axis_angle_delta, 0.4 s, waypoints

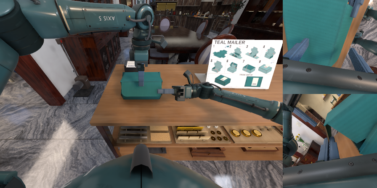R 447 -85 941, 0 100 -1, 82 0 -57, 2. L 486 -1 998, 0 0 -100, -100 2 0, 101. Base. Head 0 42. Camera 113 0 1225, 74 0 -67, 0 -100 0

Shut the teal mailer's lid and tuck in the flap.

right position: 0.1 0.0 0.0; rotation: -0.43 -0.70 -0.57 0.7; gripper: 0.0
left position: 0.0 0.0 -4.8; rotation: -0.68 -0.61 0.41 0.5
base: 0.0 0.0 0.0
